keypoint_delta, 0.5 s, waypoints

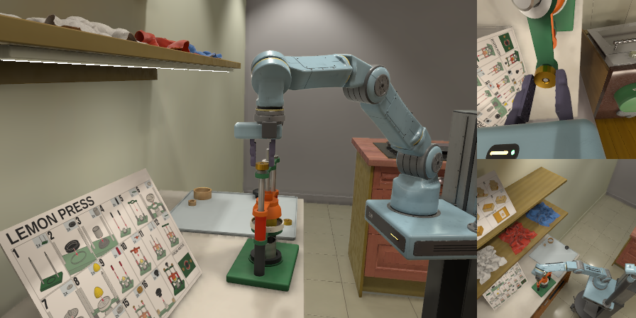R 72 191 839, 1 100 -1, 100 -1 -9, 29. Base. Camera 495, 0 22 98, 100 -1 0

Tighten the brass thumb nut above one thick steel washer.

R490501488531500536466500464 B500500500
